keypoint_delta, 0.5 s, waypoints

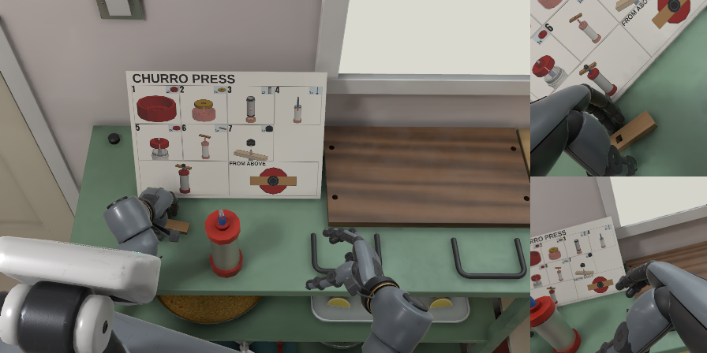R 110 1021 492, -70 65 29, 39 1 92, 88, tips 17 -5 123, 28 99 125, 6 99 125, -13 40 66. L -217 1207 671, -1 100 0, -22 0 -97, 48, tips 17 -14 123, 26 -79 125, 6 -79 125, -13 -40 67. Base. Camera 1223, 0 84 55, 100 0 0

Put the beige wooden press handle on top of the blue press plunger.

R500500500498500496502500504t500500500m500500500r500500499 L500499500507499532491500465t500482500i498517500m500516500r500500500 B500500500
